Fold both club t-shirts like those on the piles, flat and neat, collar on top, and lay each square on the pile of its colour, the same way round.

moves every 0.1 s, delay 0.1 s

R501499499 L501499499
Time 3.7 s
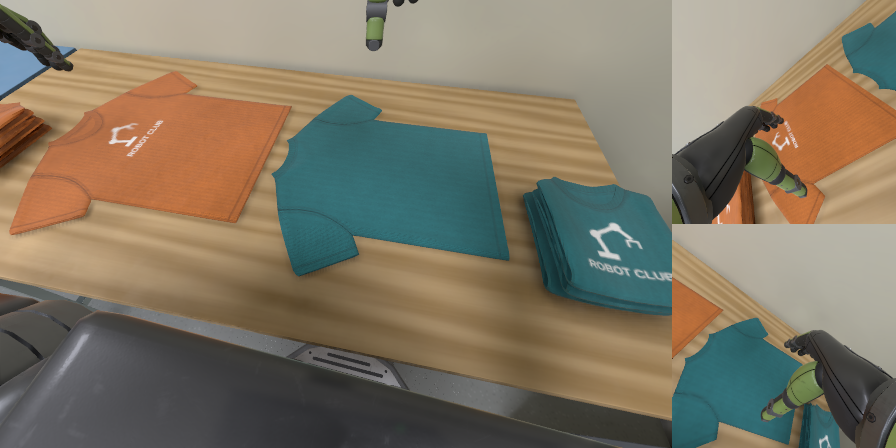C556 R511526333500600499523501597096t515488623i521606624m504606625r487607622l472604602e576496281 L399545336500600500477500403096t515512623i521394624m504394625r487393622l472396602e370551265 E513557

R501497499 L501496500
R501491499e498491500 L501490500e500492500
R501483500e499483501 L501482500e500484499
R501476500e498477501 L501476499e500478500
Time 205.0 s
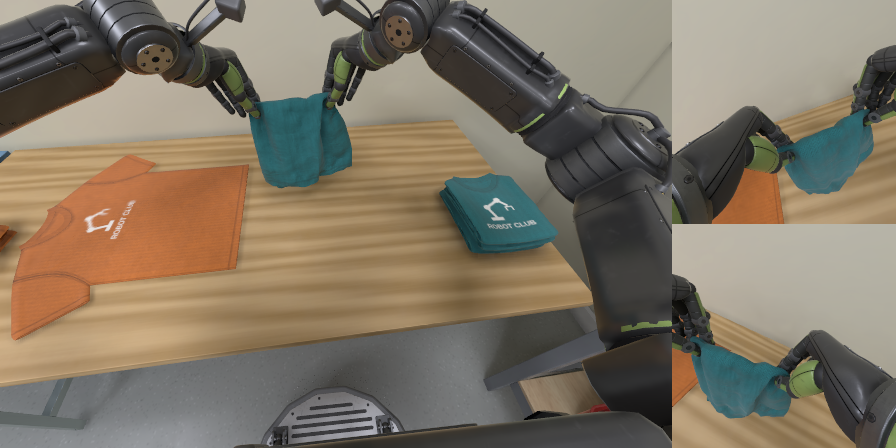C549 R494558379460591508480483596003t512535625i518552626m504553625r487547622l473549610e580548315 L460558372534591524520518404003t515466625i521448626m504448626r487453621l472451609e392534287 E495550

R501499498500500500500
hold
hold
hold
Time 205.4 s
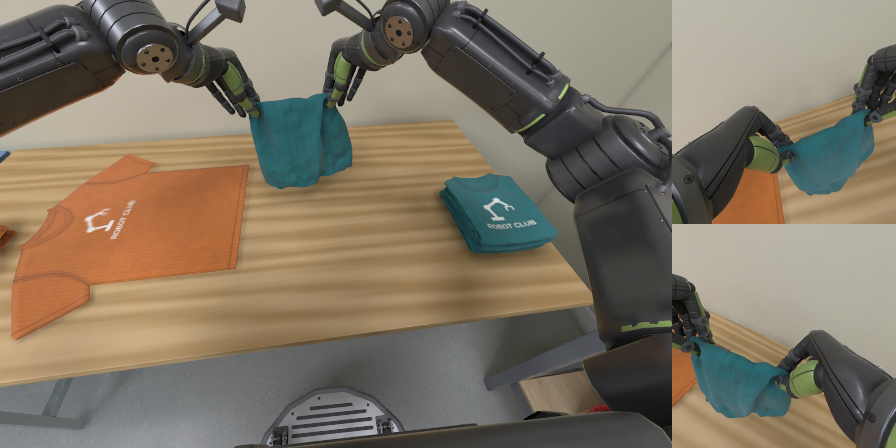C549 R494558379460591508480483597003t512535625i518552626m504553625r487547622l473549610e580548315 L460558372534591523519518403003t515466625i521448626m504448626r487453621l472451609e392534287 E495550

hold
hold
hold
hold
R500498499499500499500 L500498498499500500500
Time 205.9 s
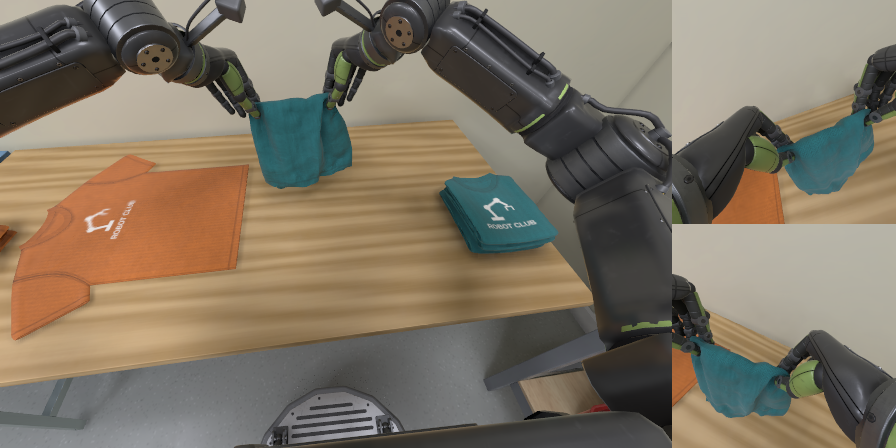C549 R494558379460591508480483597003t512535625i518552626m504553625r487547622l473549610e580548315 L460558372534591523519518403003t515466625i521448626m504448626r487453621l472451609e392534287 E495550

R501497499 L500497498498499501500
R501496499498499498500 L500496498497499502500e505491502
R503496500496499496500 L501496497495499502500
R502495499496499496500 L501495497495499502500
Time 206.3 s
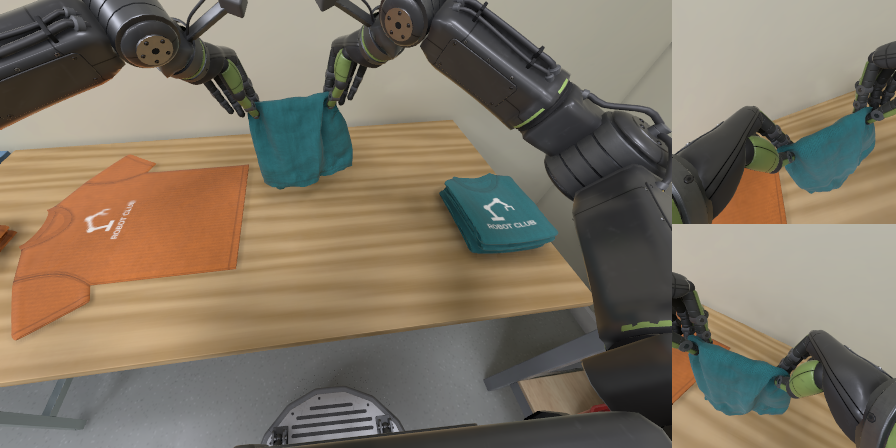C549 R494557379462593505479486597003t512535625i518552626m504553625r487547622l473549610e580548315 L459557372532593520520514403003t515466625i521448626m504448626r487453621l472451609e392532287 E495550

R502495499496499496500 L500496497494498502500
R502496499496500496500 L499495497494498502500
R502496499496500496500 L500495497495499502500
R502496499497499497500 L500496497497499502500
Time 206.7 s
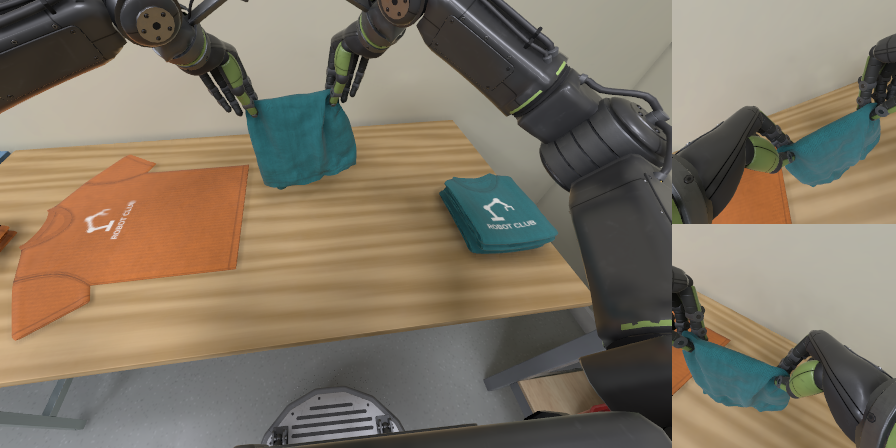C549 R495556379468595499478493597003t512535625i518552626m504553625r487547622l473549610e576544316 L459556370529595513522506403003t515466626i521448626m504448626r487453621l472451609e395529289 E495550

R502497499498499498500 L500497498498499501500
hold
L500499499499500500500
hold
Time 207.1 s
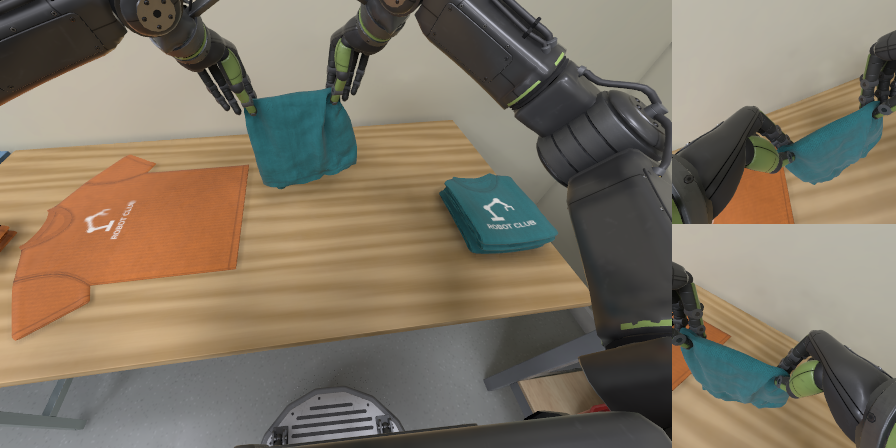C549 R496555379471596496477496597003t512535625i518552626m504553625r487547622l473549610e574542317 L459555370528595510523504403003t515466626i521448626m504448626r487453621l472451609e397528289 E495550

hold
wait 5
R501497499e500495500 L501497499
R501491499e500489500 L501491499e501493501
R501483499e499483500 L500483498e501485501
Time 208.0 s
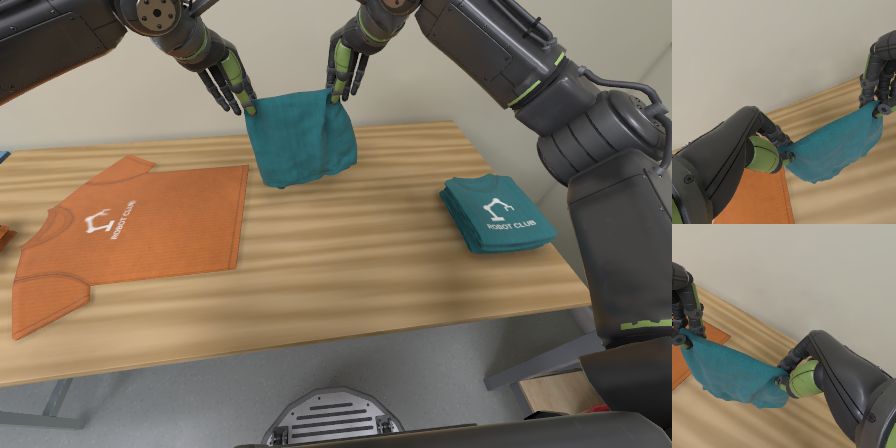C549 R496556379471596496477496597003t512535625i518552626m504553625r487547622l473549610e575542317 L459556370528595510523503403003t515466626i521448626m504448626r487453621l472451609e397528289 E495550

R500477498e498479500 L500476498e501479500
R500473498e497477501 L500473499e502478501
R500475499e497478501 L501475499e502479502
R500476499e498478501 L500476499e501478501
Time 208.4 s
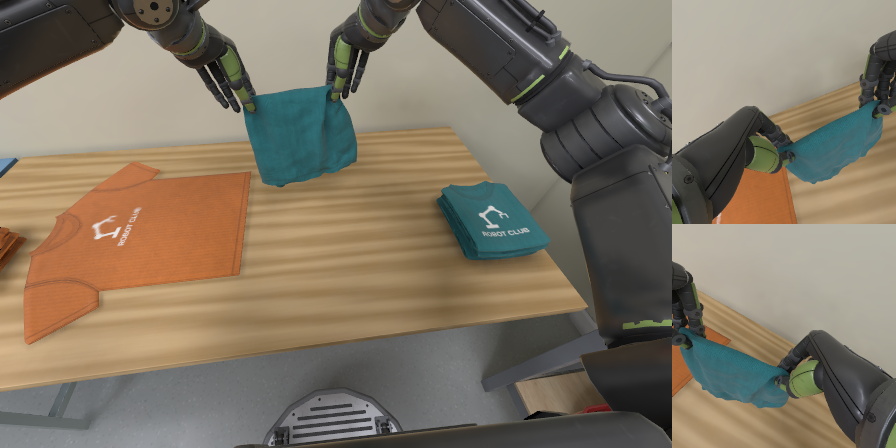C549 R496554379471596497477496597003t512535625i518552626m504553625r487547622l473549610e575541316 L459554370528595510523503403003t515466626i521448626m504448626r487453621l472451609e397527289 E495550

R501477499e498478500 L500477499e501478501
R501478498e499480500 L500478499e501480501
R501481498e499481500 L501481498e501482501
R500486498e499485501 L501486498e500484501
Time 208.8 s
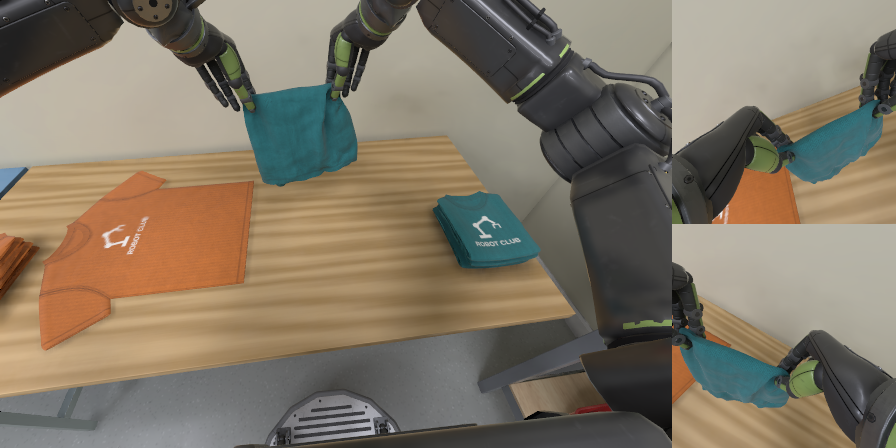C549 R496554379471596497477496597003t512535625i518552626m504553625r487547622l473549610e574540316 L459554370528595510523503403003t515466626i521448626m504448626r487453621l472451609e397527289 E495550

R501493499e499492501 L500493499e499491501
hold
R501500499
hold
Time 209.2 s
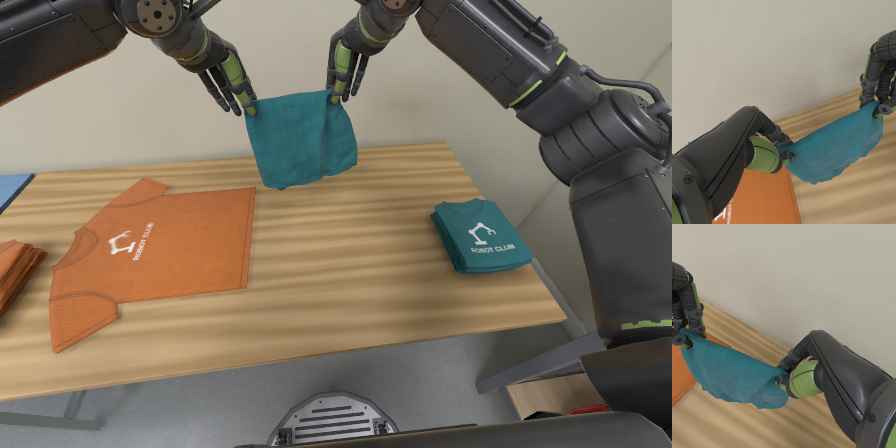C549 R496556379471596496477496597003t512535625i518552626m504553625r487547622l473549610e575542316 L459556370528595510523503403003t515466626i521448626m504448626r487453621l472451609e397528289 E495550

hold
hold
hold
hold
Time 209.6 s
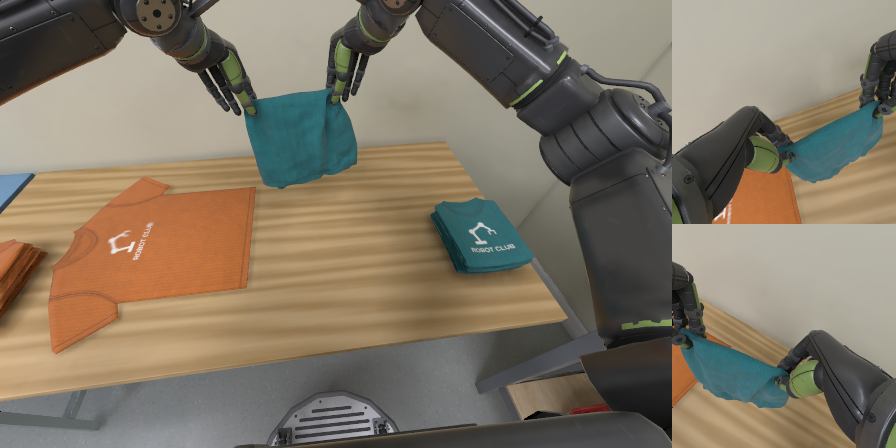C549 R496556378471596497477496597003t512535625i518552626m504553625r487547622l473549610e575542316 L459556370528595510523503403003t515466626i521448626m504448626r487453621l472451609e397528289 E495550

B500498499
B499490497
B499479495
B498468492
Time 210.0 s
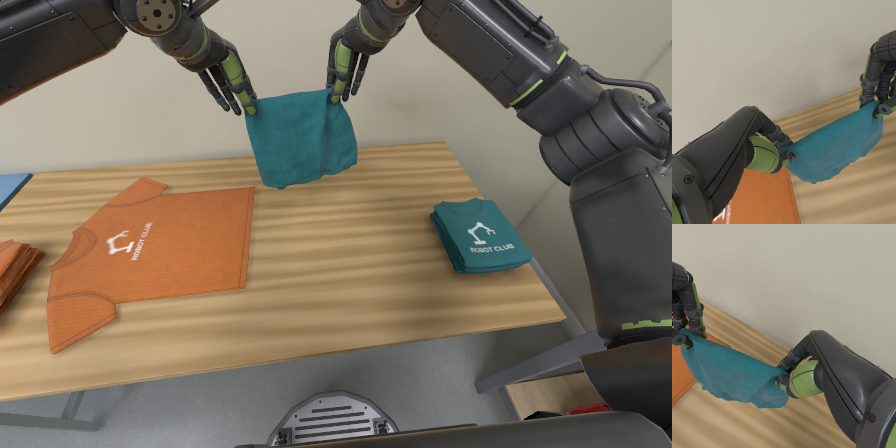C549 R496556378471596497477496597003t512535625i518552626m504553625r487547622l473549610e576542316 L459556370528595510523503403003t515466626i521448626m504448626r487453621l472451609e398528289 E495550

B497457489
B496449487
B496444486
B496441485
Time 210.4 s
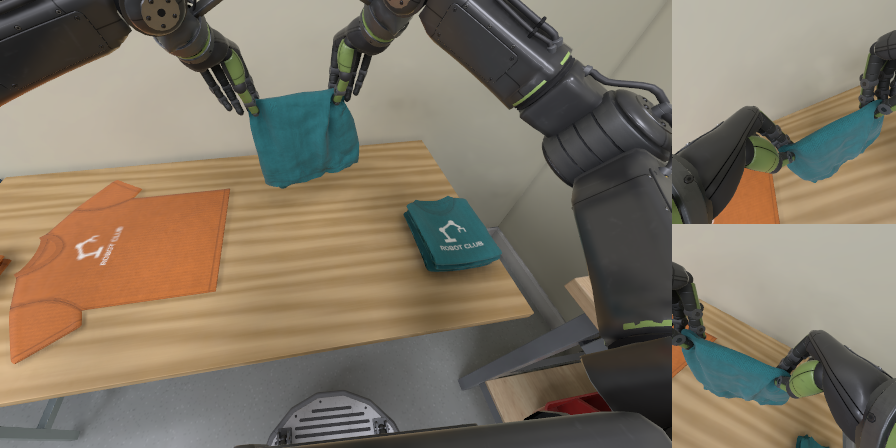C549 R497556379471596497477496597003t512535625i518552626m504553625r487547622l473549610e577542316 L460556370528595510523503403003t515466626i521448626m504448626r487453621l472451609e398527290 E495550

L497499498 B496440485
B496442486
B496446486
B497452488
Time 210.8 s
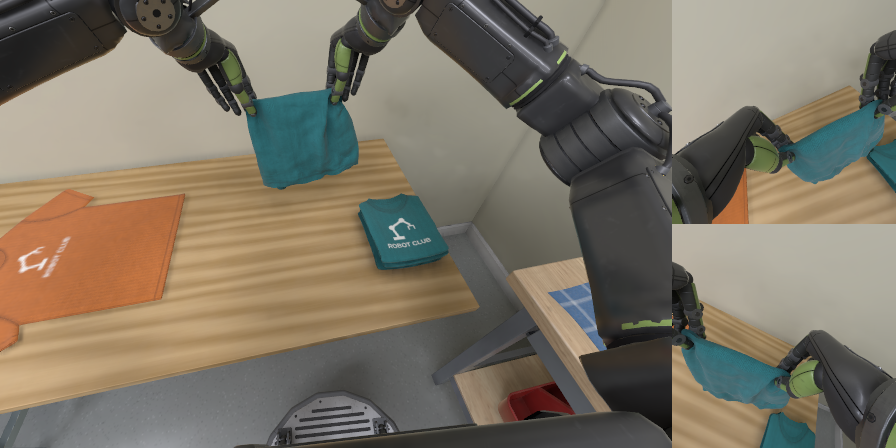C549 R496556378471596497477496597003t512535625i518552626m504553625r487547622l473549610e575542316 L459556370528596510523503403003t515466626i521448626m504448626r487453621l472451609e396528289 E495550

B498460490
B498470493
B498482495
R495498498500500499500
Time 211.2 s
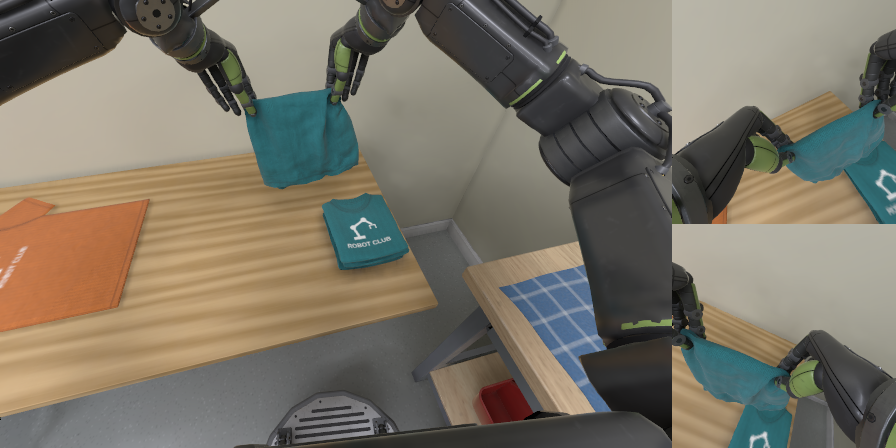C549 R495556378470595497477496597003t512535625i518552626m504553625r487547622l473549610e573542316 L458555370527596510523503403003t515466626i521448626m504448626r487453621l472451609e395528289 E495550

hold
hold
hold
hold
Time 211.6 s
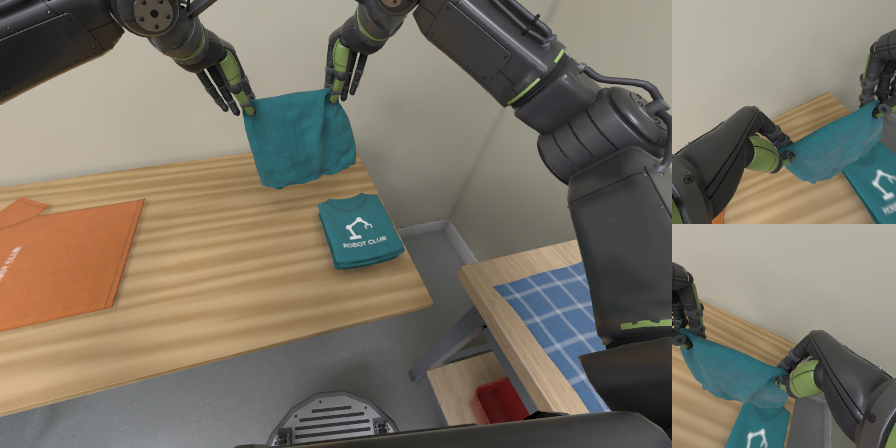C549 R495555378471596496477497597003t512535625i518552626m504553625r487547622l473549610e575541317 L459556370528595510523503403003t515466626i521448626m504448626r487453621l472451609e397528289 E495550

hold
hold
hold
hold
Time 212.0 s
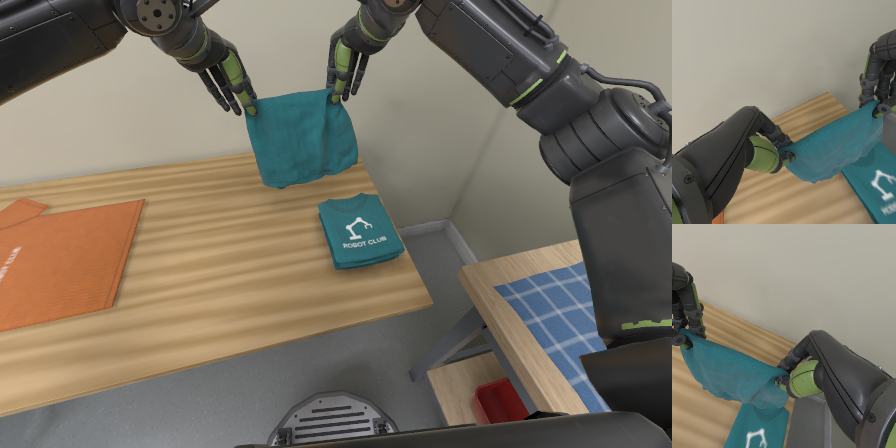C549 R496556378471596496477496597003t512535625i518552626m504553625r487547622l473549610e574542316 L459556370528596510523503403003t515466626i521448626m504448626r487453621l472451609e396528289 E495550

hold
hold
hold
hold
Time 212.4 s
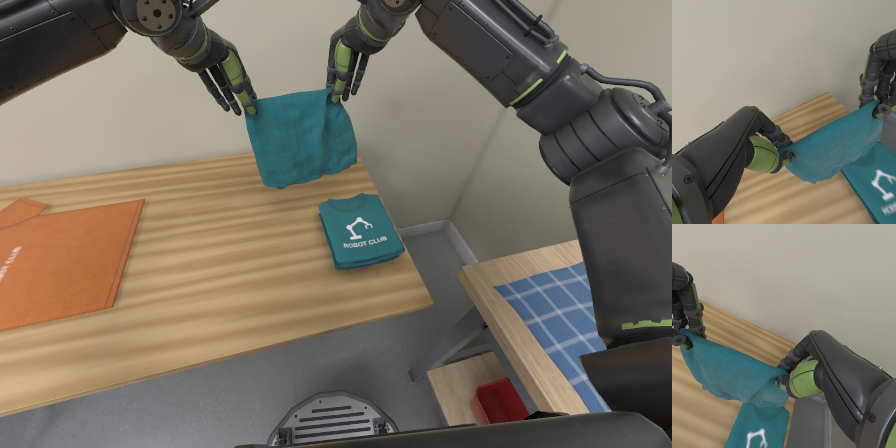C549 R496556378471596496477497597003t512535625i518552626m504553625r487547622l473549610e575542316 L459556370528595510523503403003t515466626i521448626m504448626r487453621l472451609e397528289 E495550

hold
hold
hold
hold
R502499500 L502499500
